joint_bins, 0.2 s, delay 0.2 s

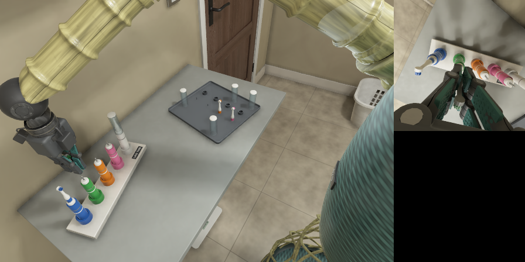R joints 123 -8 41 74 -35 -60 39, 802 191 202, 0 -1 -100, 19 -98 1, 5. Torso joints 664. Base. Camera 290 367 724, 37 -59 -72, -88 -46 -7

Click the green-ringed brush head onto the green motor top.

125 127 126 128 127 132 128 0 128 128 128 128
